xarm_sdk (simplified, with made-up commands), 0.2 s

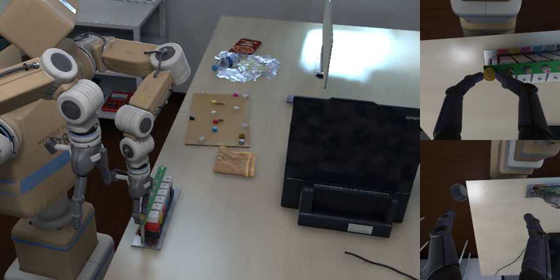R 280 -250 385, 0 0 -100, 0 100 0, 126, tips 0 -74 146, 0 74 147. L 276 17 114, 1 -1 -100, -5 100 -1, 20, tips 0 18 145, 0 -18 146. Base. Camera 714 -1018 1094, -19 82 -55, 97 25 2
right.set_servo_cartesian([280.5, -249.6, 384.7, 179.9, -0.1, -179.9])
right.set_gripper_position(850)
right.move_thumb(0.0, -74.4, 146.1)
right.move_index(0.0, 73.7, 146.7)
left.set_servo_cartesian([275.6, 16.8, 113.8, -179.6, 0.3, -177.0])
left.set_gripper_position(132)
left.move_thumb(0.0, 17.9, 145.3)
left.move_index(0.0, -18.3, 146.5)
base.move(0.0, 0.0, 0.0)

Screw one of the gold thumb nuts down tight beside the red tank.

right.set_servo_cartesian([280.4, -249.5, 384.8, 179.9, -0.1, -180.0])
right.move_index(0.0, 73.6, 146.8)
left.set_servo_cartesian([274.1, 18.1, 113.7, -180.2, 0.2, -206.5])
left.set_gripper_position(34)
left.move_thumb(0.0, 7.1, 141.2)
left.move_index(0.0, 1.8, 138.4)
base.move(0.0, -0.1, 0.0)
